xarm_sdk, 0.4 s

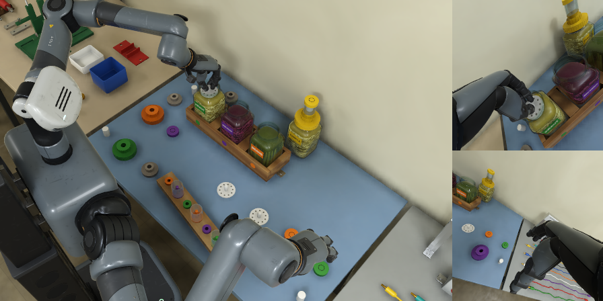R 338 -503 330, 0 0 -100, 100 0 0, 96, tips 17 -13 122, 29 106 123, 6 107 125, -18 107 121. L 559 140 169, 3 1 -100, -100 0 -3, 3, tips 17 -37 123, 24 -56 124, 6 -57 124, -14 -43 57. Base. Camera -1 -706 1207, 35 47 -81, 81 -58 1
right.set_servo_cartesian([338.3, -503.2, 329.8, 180.0, 0.0, 90.0])
right.set_gripper_position(850)
right.move_thumb(16.8, -12.7, 121.9)
right.move_index(29.1, 106.0, 123.5)
right.move_middle(5.6, 107.0, 124.6)
right.move_ring(-18.0, 106.8, 121.1)
left.set_servo_cartesian([558.9, 140.3, 169.3, -178.3, 0.7, -89.7])
left.set_gripper_position(27)
left.move_thumb(17.1, -37.0, 122.9)
left.move_index(24.4, -56.5, 124.1)
left.move_middle(5.6, -56.6, 124.2)
left.move_ring(-13.5, -42.7, 56.6)
base.move(0.0, 0.0, 0.0)

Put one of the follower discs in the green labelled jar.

right.set_servo_cartesian([338.3, -503.4, 329.8, 180.0, 0.0, 90.0])
left.set_servo_cartesian([559.1, 140.1, 169.6, -178.2, 0.7, -89.7])
left.set_gripper_position(79)
left.move_thumb(17.0, -33.8, 123.3)
left.move_index(24.4, -59.9, 124.4)
left.move_middle(5.6, -60.1, 124.6)
left.move_ring(-13.5, -41.6, 57.2)
